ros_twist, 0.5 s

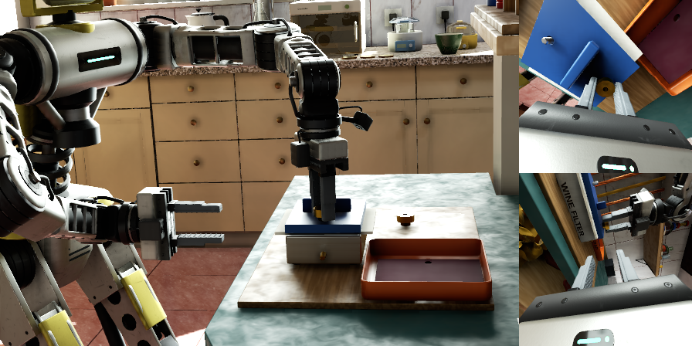R 373 -78 84, 95 30 0, 0 1 100, 40. L 528 2 96, 0 0 -100, 72 -69 0, 31. Base. Camera 1087 -1208 469, -47 85 -22, 88 47 -6

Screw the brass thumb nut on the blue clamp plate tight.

right_twist: {linear: {x: 0.000, y: 0.000, z: 0.000}, angular: {x: 0.00, y: 0.00, z: 0.00}}
right_gripper: {position: 0.040}
left_twist: {linear: {x: 0.000, y: 0.000, z: 0.000}, angular: {x: 0.00, y: 0.00, z: -2.09}}
left_gripper: {position: 0.000}
cmd_vel: {linear: {x: 0.000, y: 0.000}, angular: {z: 0.000}}
